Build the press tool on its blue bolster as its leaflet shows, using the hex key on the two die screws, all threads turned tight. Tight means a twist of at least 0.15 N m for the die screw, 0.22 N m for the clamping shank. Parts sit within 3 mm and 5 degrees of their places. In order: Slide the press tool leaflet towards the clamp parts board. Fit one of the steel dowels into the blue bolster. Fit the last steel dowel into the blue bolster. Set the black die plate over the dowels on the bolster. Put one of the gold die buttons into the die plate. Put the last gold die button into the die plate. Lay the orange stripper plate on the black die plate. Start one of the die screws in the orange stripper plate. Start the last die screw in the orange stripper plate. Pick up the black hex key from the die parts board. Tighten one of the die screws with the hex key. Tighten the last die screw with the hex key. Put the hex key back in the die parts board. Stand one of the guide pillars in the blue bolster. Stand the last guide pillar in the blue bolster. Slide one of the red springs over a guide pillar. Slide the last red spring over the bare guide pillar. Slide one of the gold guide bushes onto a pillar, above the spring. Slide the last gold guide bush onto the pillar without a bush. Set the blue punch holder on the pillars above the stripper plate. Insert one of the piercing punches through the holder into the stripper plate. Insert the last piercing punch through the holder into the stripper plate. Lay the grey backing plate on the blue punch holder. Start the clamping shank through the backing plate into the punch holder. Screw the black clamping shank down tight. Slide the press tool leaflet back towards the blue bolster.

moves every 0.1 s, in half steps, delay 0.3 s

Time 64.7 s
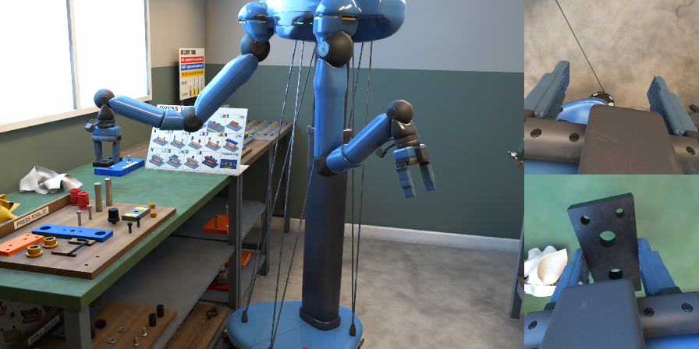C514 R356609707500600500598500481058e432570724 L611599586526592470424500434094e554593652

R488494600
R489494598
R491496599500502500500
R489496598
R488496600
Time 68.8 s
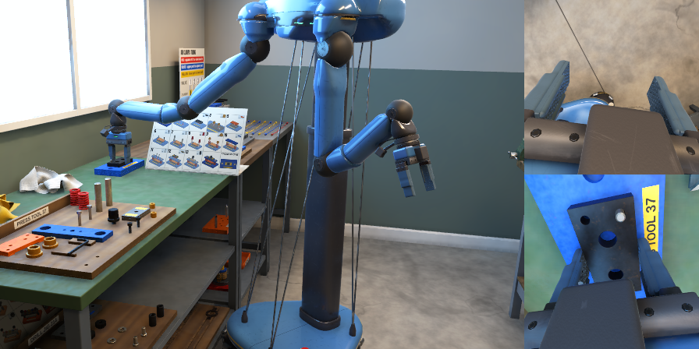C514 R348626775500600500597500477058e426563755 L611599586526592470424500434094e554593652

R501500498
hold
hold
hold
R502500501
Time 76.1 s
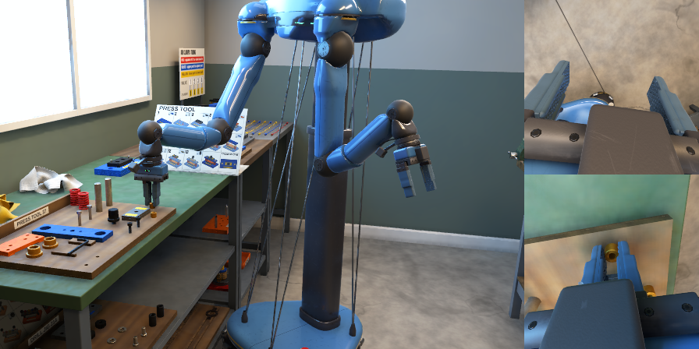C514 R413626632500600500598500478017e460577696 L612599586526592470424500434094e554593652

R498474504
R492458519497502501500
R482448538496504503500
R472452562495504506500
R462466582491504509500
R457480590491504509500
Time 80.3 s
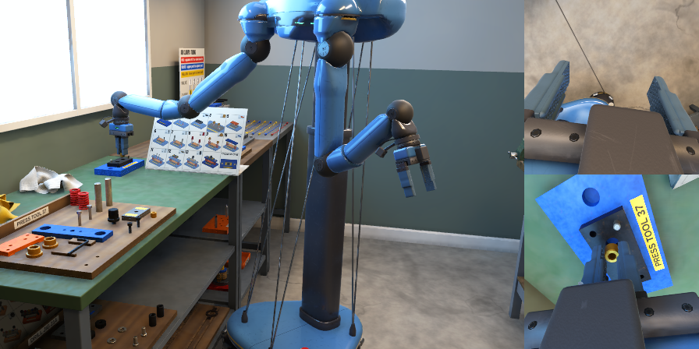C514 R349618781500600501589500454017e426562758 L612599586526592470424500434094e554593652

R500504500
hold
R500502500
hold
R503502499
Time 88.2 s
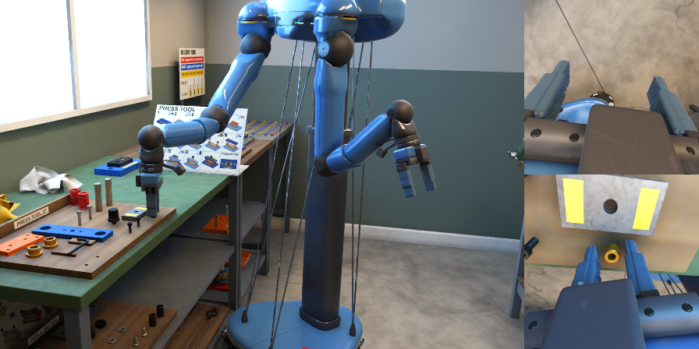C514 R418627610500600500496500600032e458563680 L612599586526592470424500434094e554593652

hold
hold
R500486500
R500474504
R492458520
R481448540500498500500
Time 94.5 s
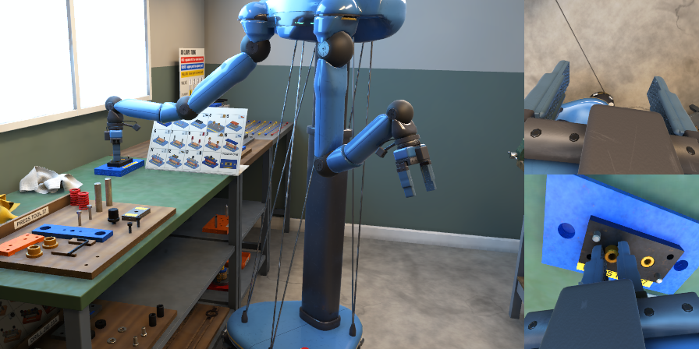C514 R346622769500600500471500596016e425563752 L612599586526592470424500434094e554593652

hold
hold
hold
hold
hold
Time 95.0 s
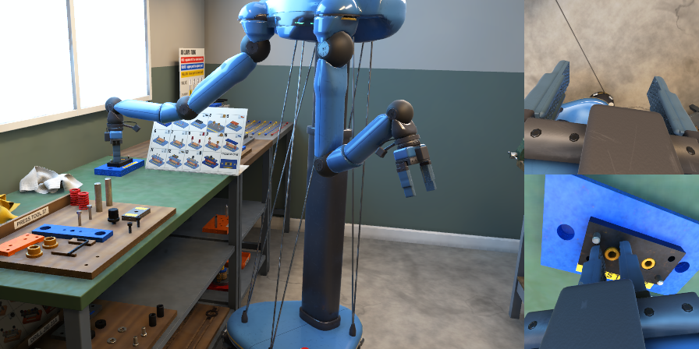C514 R346623769500600500471500596027e425563752 L612599586526592470424500434094e554593652

hold
R502490501
R501478498
R498464490500498500500
R498452478500494500540
R496456452500490500540
R493468428498484499540
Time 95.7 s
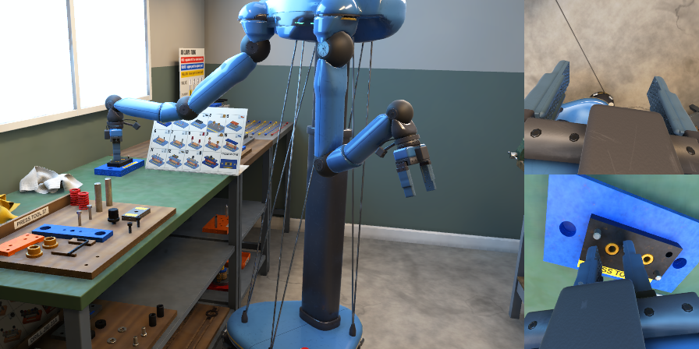C514 R346620769500600500471500596027e425563752 L612599586526592470424500434094e554593652

R488474415498482499540
R487474412500482500537
R492478421500484500500
R493482435500486500500
R496488457500490500500
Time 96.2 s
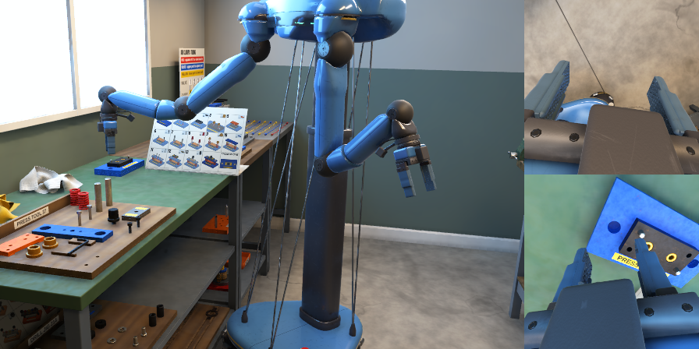C514 R344610752499600500459500591060e424562746 L612599586526592470424500434094e554593652

R498492474500494500500
R498496490
R499498497
hold
hold
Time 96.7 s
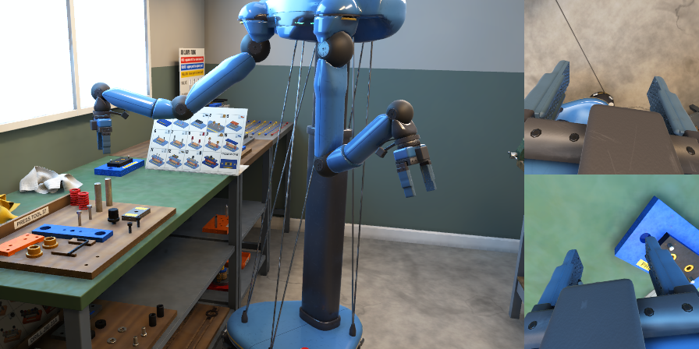C514 R343606739499600500450499587076e422561739 L612600586526592470424500434094e554593652

B501501500
B504503500
B508507500
B513511500
B517515500
B521518500
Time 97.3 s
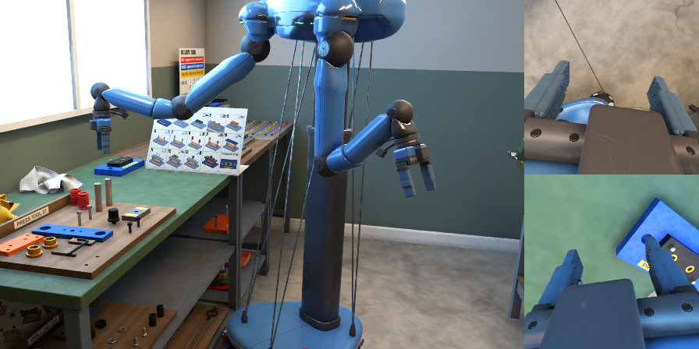C514 R342606738499600500450500587076e422561738 L611599585526592470424500434094e554593651

B525521501
B528524501
B530527500
B533528500
B535530501
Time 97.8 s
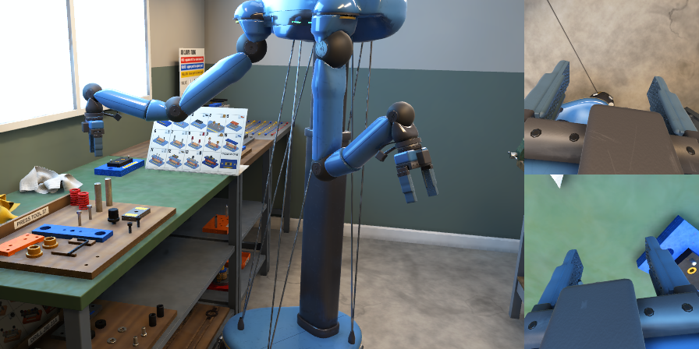C514 R339606723499600500450500587076e419561725 L608599571526592470425500434094e551593638

B537532501
B538533500
B539533500
B539534501
B539534501
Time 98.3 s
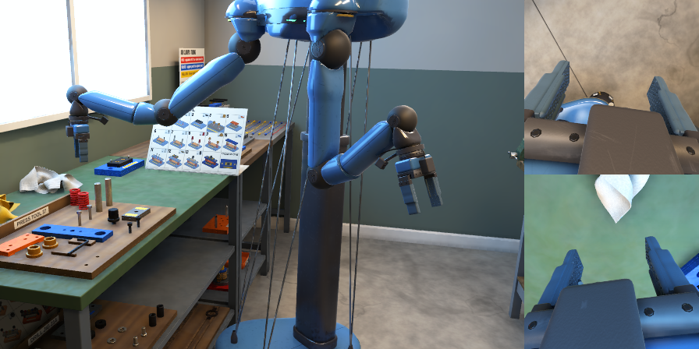C514 R333606698499600500450500587076e413561700 L603599546526592470425500434094e546593614

B539533500
B538532500
B536531501
B533529501
B531527500
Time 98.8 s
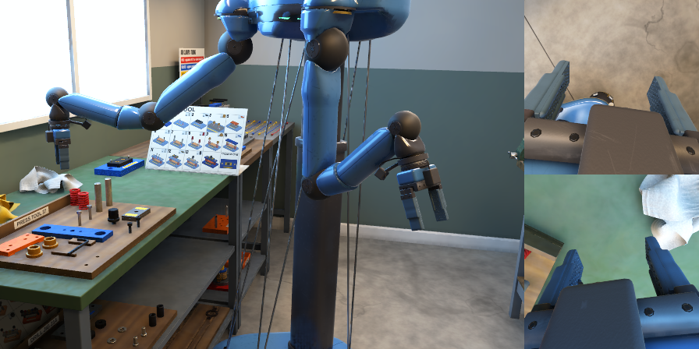C514 R327606670499600500450500586076e406561672 L596600518526592470425500434094e539593586

B528524500
B525521500
B521518501
B518516501
B514512500
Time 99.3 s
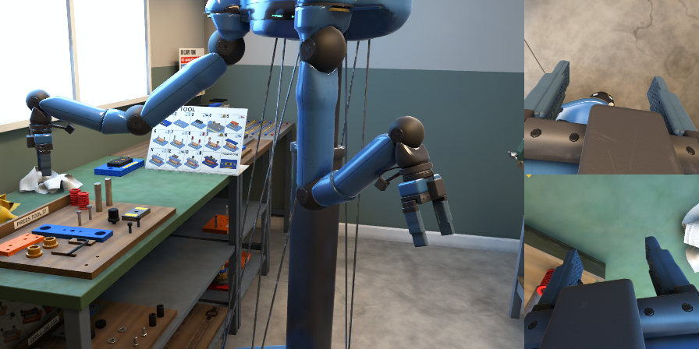C514 R321606646499600500450499586076e401561649 L591600496526592470425500434094e534593563

B509508500
B505504500
hold
hold
hold
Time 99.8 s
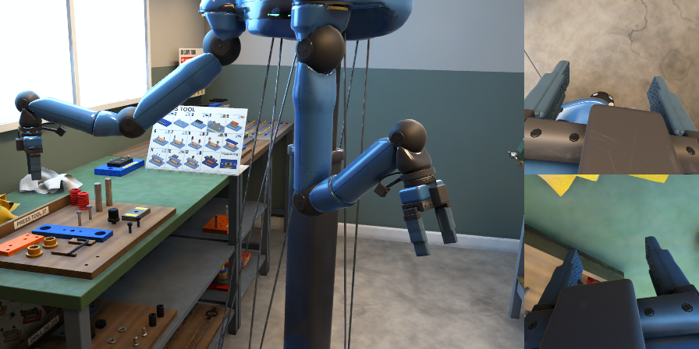C514 R319606636499600500449499586076e398561637 L589600485526592471425500434094e532593551

hold
hold
R503500486500498500500
R508502472500494500500
R515504449500488500500
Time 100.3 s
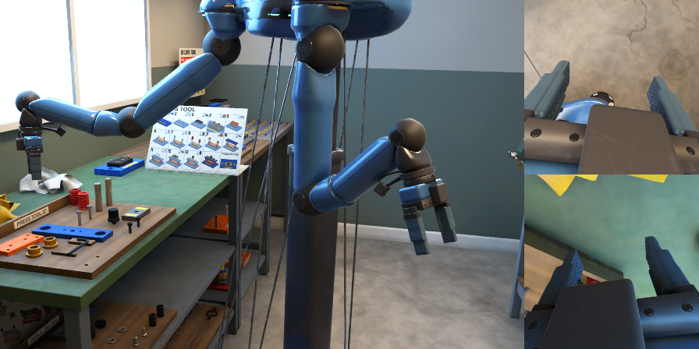C514 R319606637499600500450500586076e398561637 L589599486526592470425500434094e531593551

R523504426500484500500
R529506407500480500500
R532506397500478500500
R531506394500476500500
R530506396500476500500
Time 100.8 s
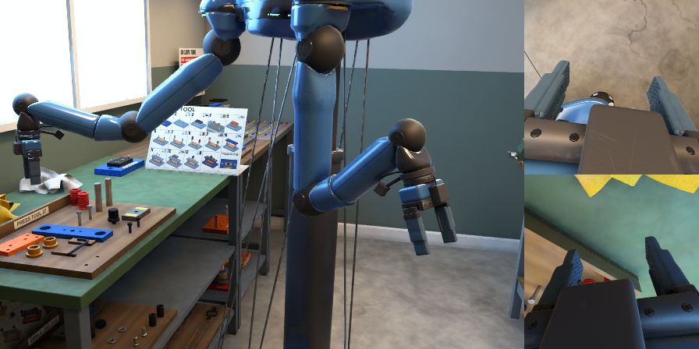C514 R323607623499600500441500581076e401564631 L589599486526592470425500434094e531593551

R532508397501476498500
R533508395499476497500
R531506394498478499500
R531506394500478500500
R531506394500476500500
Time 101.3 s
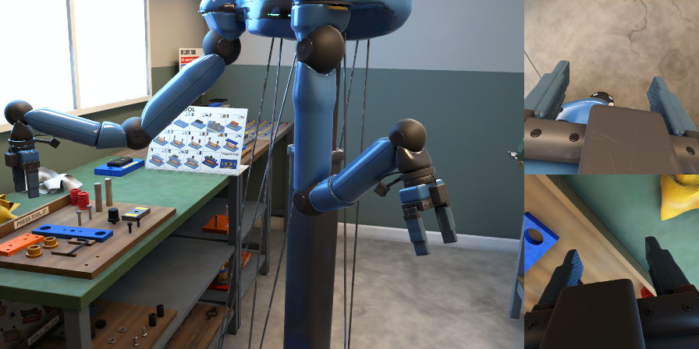C514 R331609594500600501424499565076e406566618 L589599486526592470425500434094e531593551

R531506394498476499500
R530510396498478499500
R529518402500478500500
R524538420499482502500
R518554444497488501500
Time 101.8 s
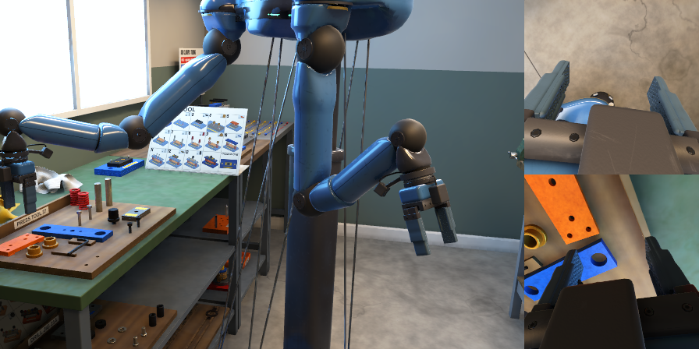C514 R340611564500600501412500547076e408563604 L589600485526592470425500434094e531593551

R508548472498494499500
R500532491
R500516500
hold
hold
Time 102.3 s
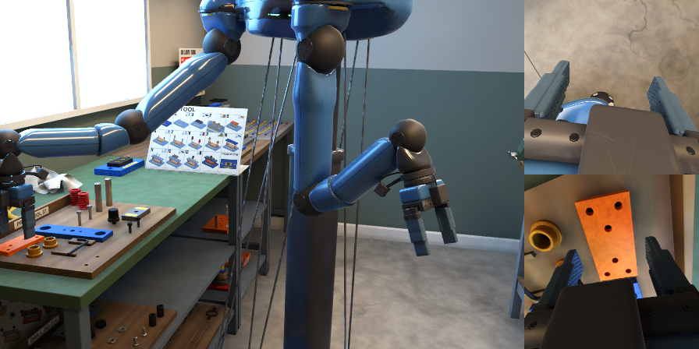C514 R344622548500600500407500536076e409558595 L589600485526592470425500434094e531593551

hold
R500504500
R502510501
R501516503500498500500
R501520503
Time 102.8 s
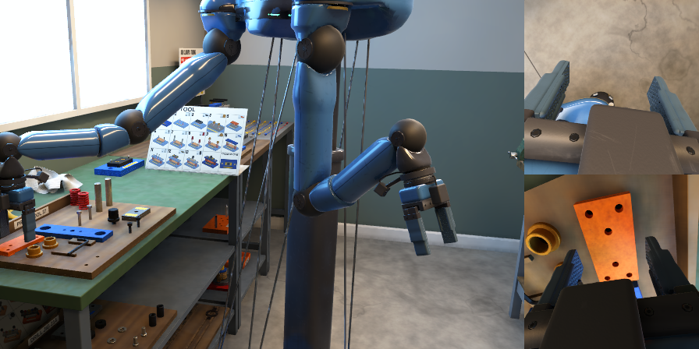C514 R345623548500600500407500536076e409558594 L589600486526592470425500434094e531593551

R500516500
R500512500
hold
hold
R500498500500500500460
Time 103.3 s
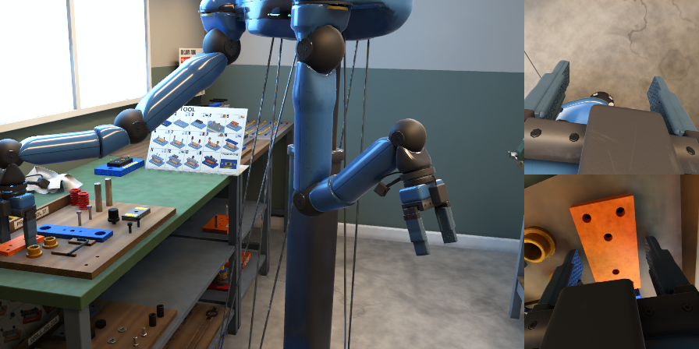C514 R345628548500600500406500535076e409557594 L589599486526592470425500434094e531593551

R502500501500500500460
R502500501500500500460
hold
hold
R500500500500500500460
R500500500500500500490
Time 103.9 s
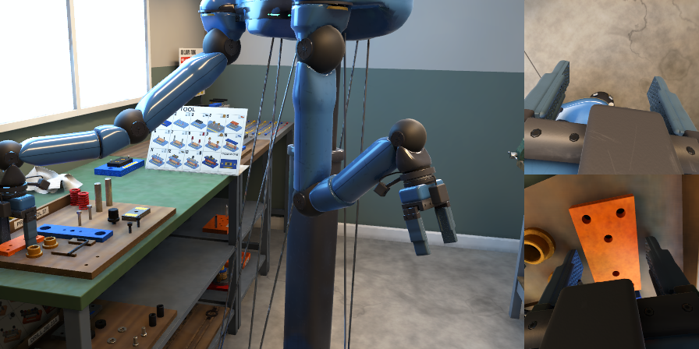C514 R345628548500600500406500535076e409557594 L589599486526592470425500434094e531593551

R500500500500500500490
R500500500500500500490
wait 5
R500490500
R500478500
R496454503
R494440511
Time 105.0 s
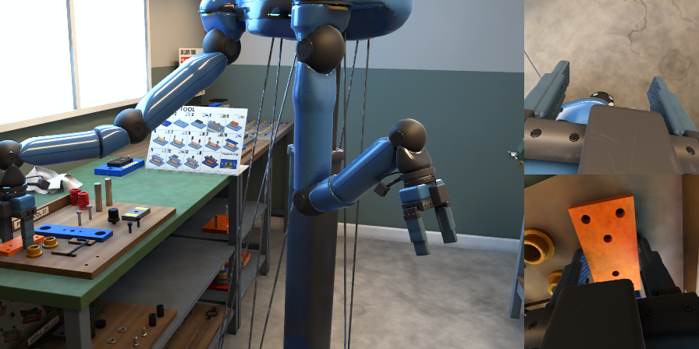C514 R345628548500600500406500535058e409557594 L589599486526592470425500434094e531593551

R487438525
R479450543
R467466562500498500500
R460478576
R457482581500498500500
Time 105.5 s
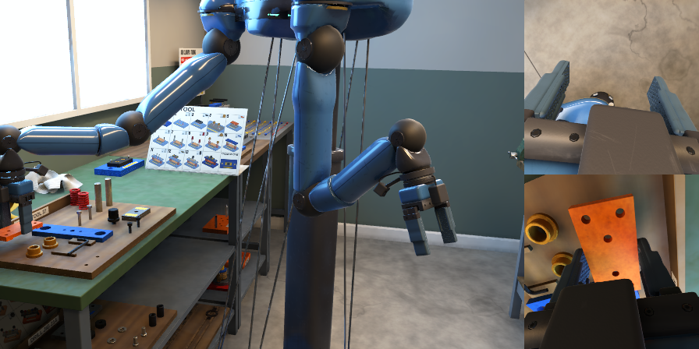C514 R343618551500600500406500535058e409559596 L589599485526592470425500434094e531593551

R458482580
R464480569500498500500
R472482558
R480488542502498501500
R488492523
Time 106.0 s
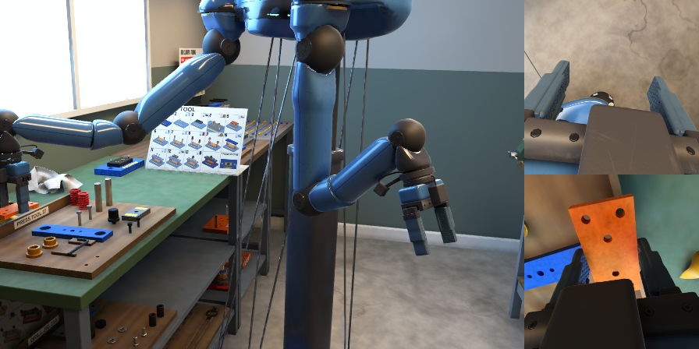C514 R333612571500600500406500533058e404560606 L589599486526592470425500434094e531593551

R494494511
hold
hold
hold
hold
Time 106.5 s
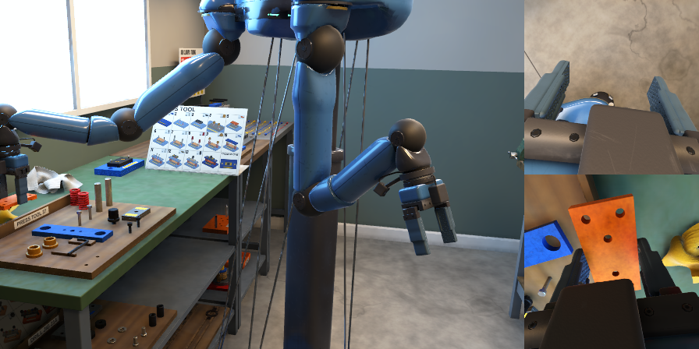C514 R327610581500600500405500532058e401559610 L589599486526592470425500434094e531593551

hold
R503494499
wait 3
B498499500
B495495500
B490490500
B484486500
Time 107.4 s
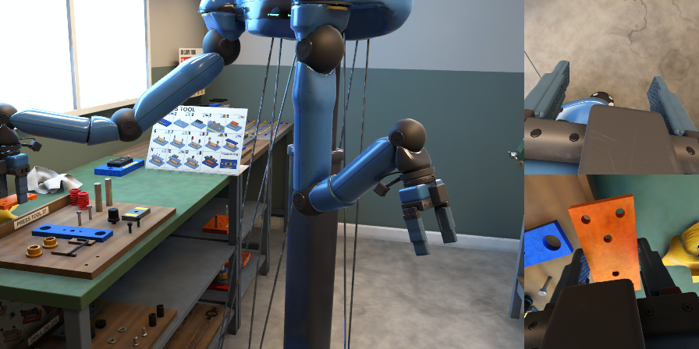C514 R328609581500600500405500532058e402559610 L589599486526592470425500434094e531593551

B478481500
B473477499
B470473499
B466471500
B464468500
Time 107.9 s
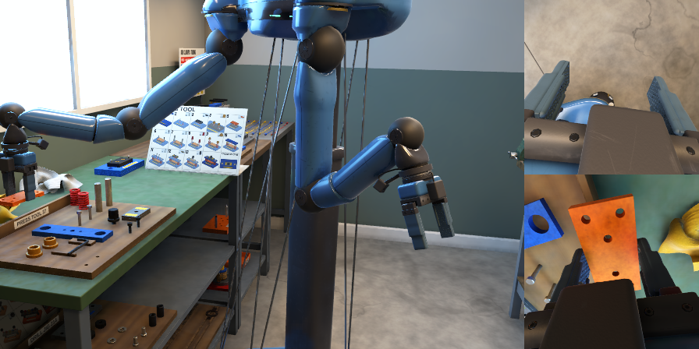C514 R330610591500600501405500532058e403559619 L591600496526592471425500434094e533593560

B462466500
B460465500
B459465500
B459464499
B460464500
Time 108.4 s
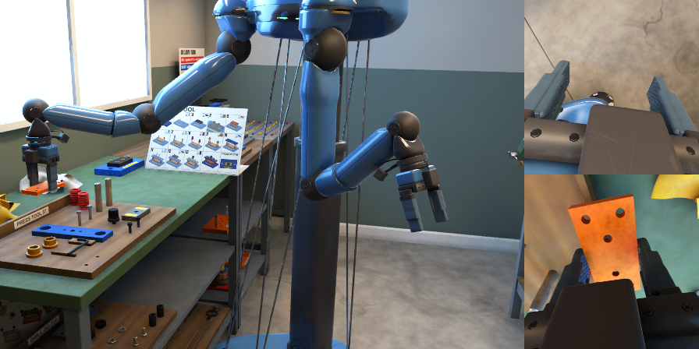C514 R335610617500600501405500532058e409559644 L597600522526592470425500434094e538593584

B462466500
B464469500
B467471499
B471474500
B475478500
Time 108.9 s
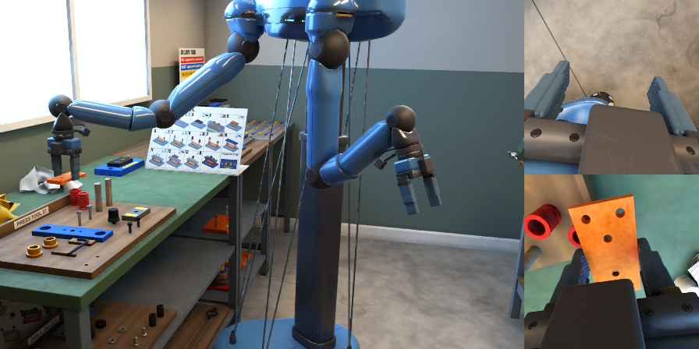C514 R342609647500600500405500532058e415559673 L603599551526592470425500434094e545593614

B479482500
B484486500
B490491500
B495496500
hold
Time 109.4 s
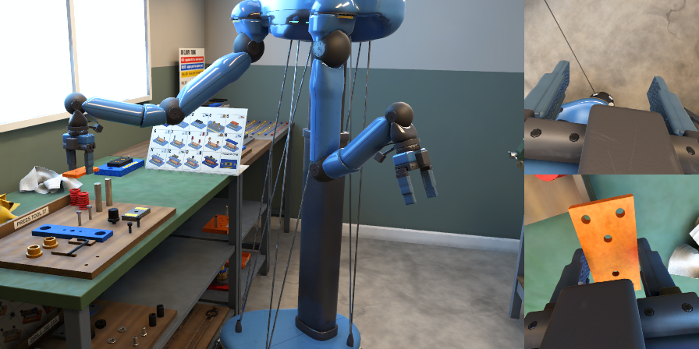C514 R346609666500600500405500532058e420559693 L607599570526592470425500434094e549593634

hold
hold
hold
hold
hold
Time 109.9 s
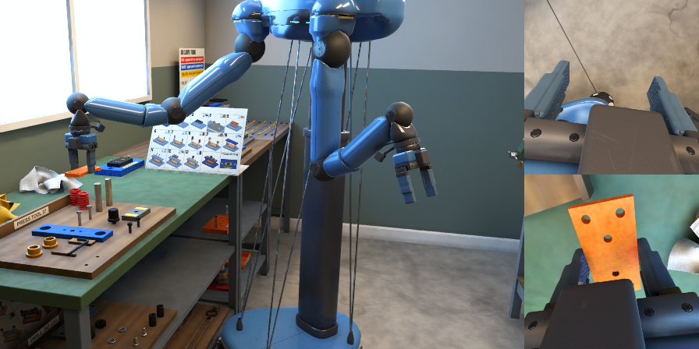C514 R346610667500600501405500532058e421559697 L607600571526592470425500434094e550593637

hold
hold
R502496510
R502494526
R502494548500498500500
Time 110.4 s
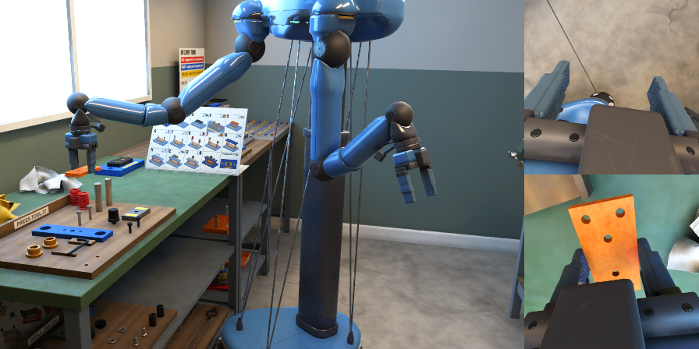C514 R346609668500600500405500532058e421559697 L607599572526592470425500434094e550593637

R501492571
R501492589500498500500
R502492598500498500500
R503492601500498500500
R503492601500496500500
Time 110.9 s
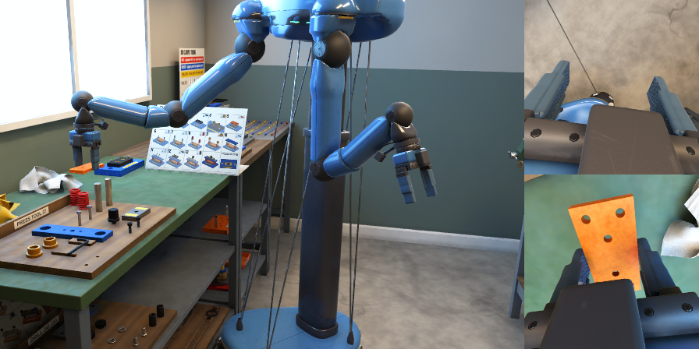C514 R346609680500600500405500531058e422562702 L607599572526592470425500434094e550593637

R502492603
R502492603502498501500
R501492602502498501500
R502494600500498500500
R502492600500498500500
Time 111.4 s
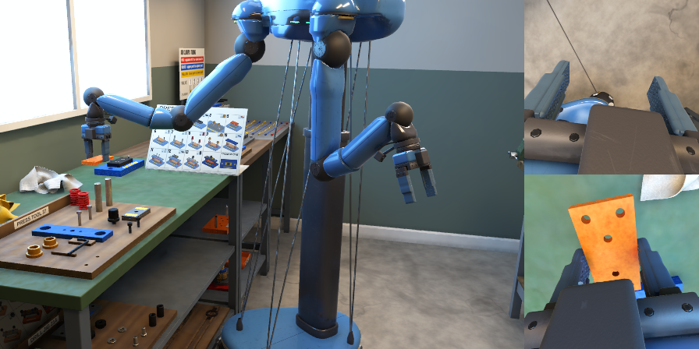C514 R347608709500600500404500529058e424568715 L607599572526592470425500434094e550593637

R502492603500496500500
R502490603
R502490603502498501500
R502492600502498501500
R502494600500496500500
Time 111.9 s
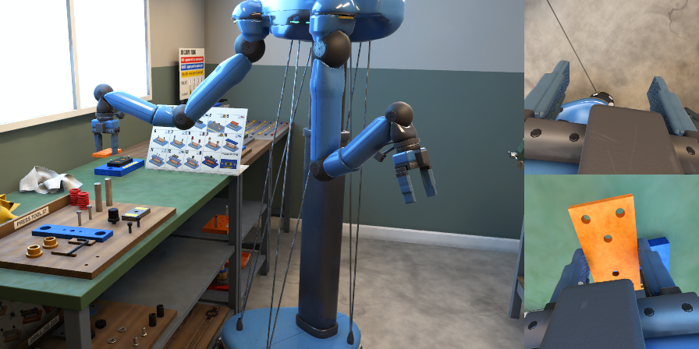C514 R347607737500600500403500526058e425569728 L607599572526592470425500434094e550593637

R502498600
R502508596
R503526576502498501500
R503542551
R500538525
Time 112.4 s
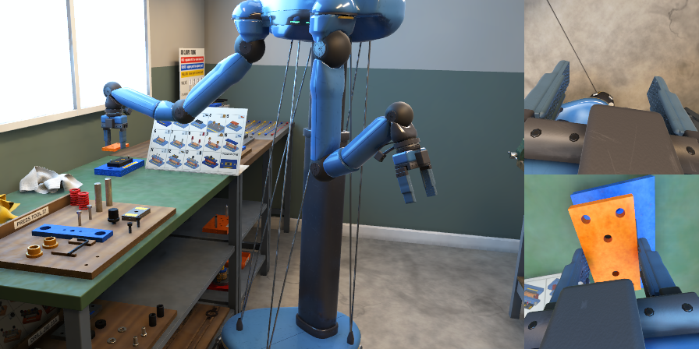C514 R348607765500600500403500524058e423565741 L607599572526592470425500434094e550593637

R499524506
R500510500
hold
R503494499
hold
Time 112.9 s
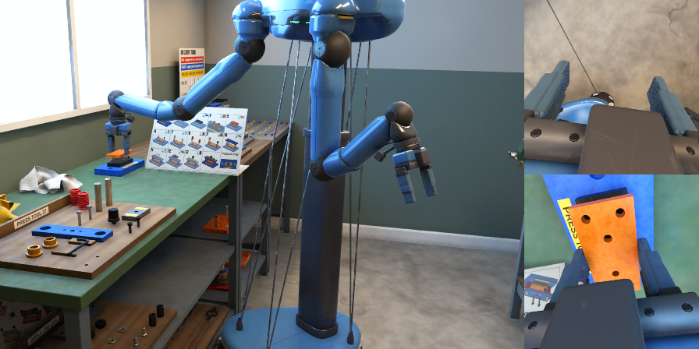C514 R348617775500600500403500523058e423563747 L607599572526592470425500434094e550593637

hold
R500498500
R500502500
R501504498
R503506499
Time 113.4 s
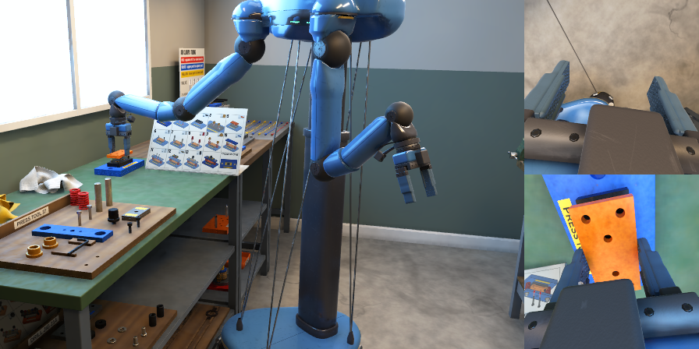C514 R348617775500600500403500523058e423563747 L607599572526592470425500434094e550593637

R503504499
hold
R500498500
hold
R500498500
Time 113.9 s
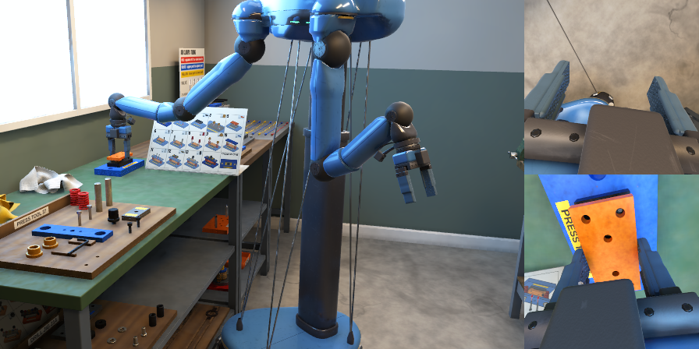C514 R348619775500600500403500523058e423563747 L607599572526592470425500434094e550593637

hold
hold
hold
R503500499
R503504499
R500506500
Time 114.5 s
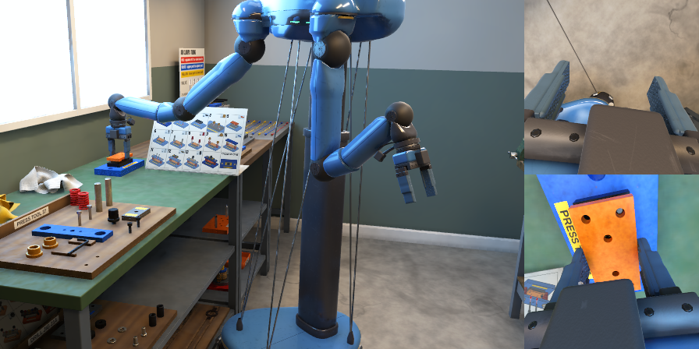C514 R348620775500600500403500523058e423563747 L607599572526592470425500434094e550593637

R500504500
hold
R501502498500500500510
hold
hold
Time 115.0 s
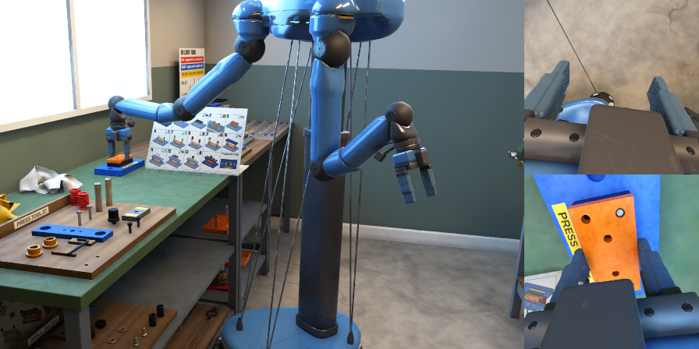C514 R348622775500600500403500523058e423563747 L607599572526592470425500434094e550593637

hold
R502500501
hold
hold
hold
R500488500
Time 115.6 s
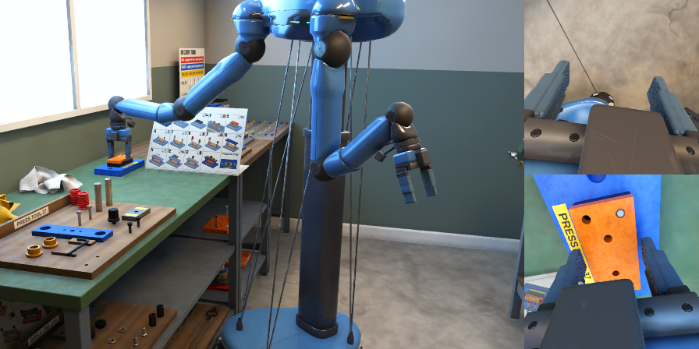C514 R348622775500600501403500523068e423563747 L608600572526592470425500434094e550593637

R502474496
R506454485
R510442469
R519448442502500505500
R529462416503500508500
R532478404502498510500
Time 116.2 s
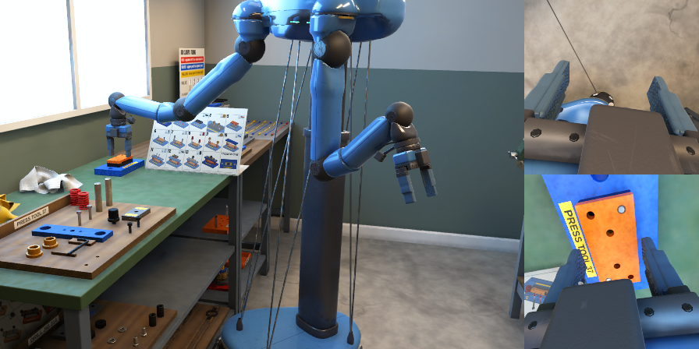C514 R349617774500600501403499523068e424564746 L608599572526592470425500434094e550593637

R532488401501500514500
R531498399500500513500
R531500399498500512500
R532500400499500511500
R532500400497500510460
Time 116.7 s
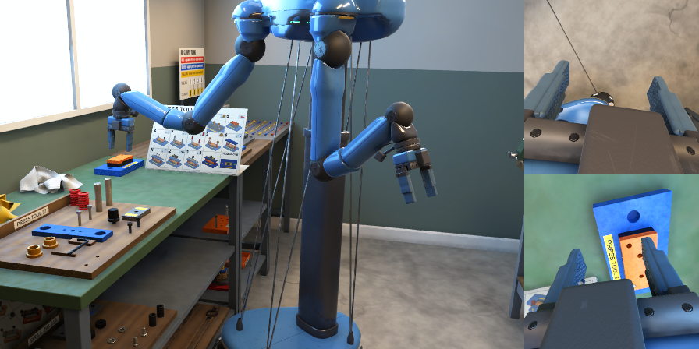C514 R355607752490599503403490523068e435576735 L608600572526592470425500434094e550593637

R532500400495498506460
R534500400494498503460
R534500400494500503461
R533500398494500503500
R533500398493500501500
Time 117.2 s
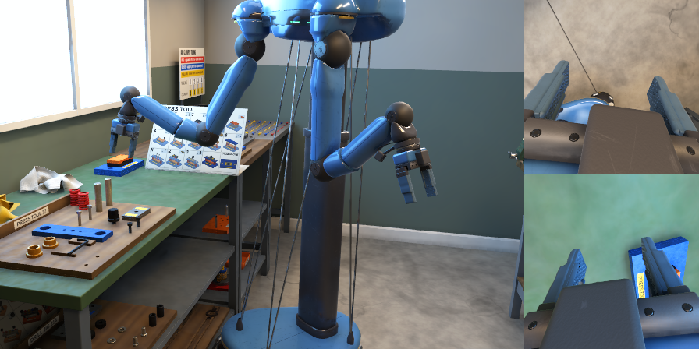C514 R364607724480598501404481522065e447585723 L608599572526592470425500434094e550593637

R534500400493498501500
R534500400493498501500
R535500399492500498500
R535500399493500496500
R534500400495498497500
